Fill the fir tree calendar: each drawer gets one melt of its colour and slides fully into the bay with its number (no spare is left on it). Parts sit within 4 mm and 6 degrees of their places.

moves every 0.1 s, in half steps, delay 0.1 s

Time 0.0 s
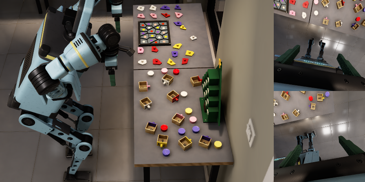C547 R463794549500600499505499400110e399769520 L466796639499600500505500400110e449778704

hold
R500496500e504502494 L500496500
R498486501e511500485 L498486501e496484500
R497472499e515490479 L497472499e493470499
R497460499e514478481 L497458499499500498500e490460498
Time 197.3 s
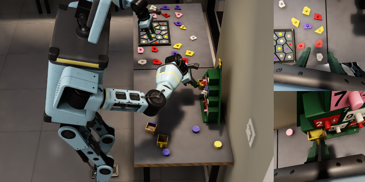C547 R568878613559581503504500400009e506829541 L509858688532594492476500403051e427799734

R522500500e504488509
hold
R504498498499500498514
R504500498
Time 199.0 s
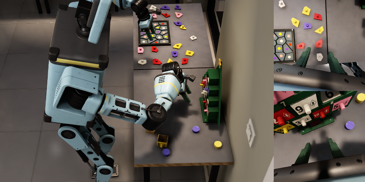C547 R552880587544590493482501402051e505834515 L509858688532594492476500403051e426799734

R452520394505526522500e472518412
R452522394507526521500e468516412
R453520398506526519500
R453518398508526518500
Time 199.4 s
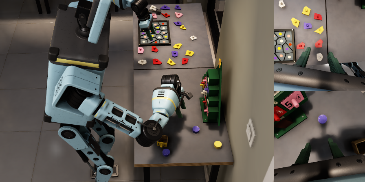C547 R542884565528595491464502407051e497837495 L509858688532594492476500403051e427799734

R452518401508526518500
R452520401510526518500
R454518400510526518500e441490414
R454518400511526517500e437482416
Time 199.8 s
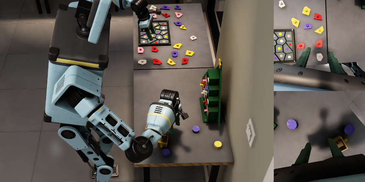C547 R532888543513599493446502416051e485838476 L509858688532594492476500403051e427799734

R457516407511524515500e435480423
R466514428509518511500
R477508451508512508500
R487504475504506505500
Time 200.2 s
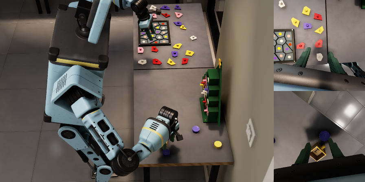C547 R524892525503600500433502426051e473834463 L509858688532594492476500403051e427799734

hold
hold
hold
hold
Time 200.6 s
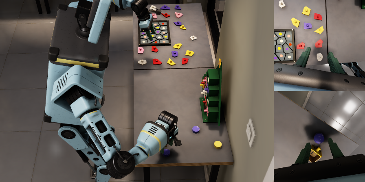C547 R523892523502600501432502427051e472833462 L509858688532594492476500403051e427799734

R502520499
R503538501498502501500
R501542502
R500532500500500500500
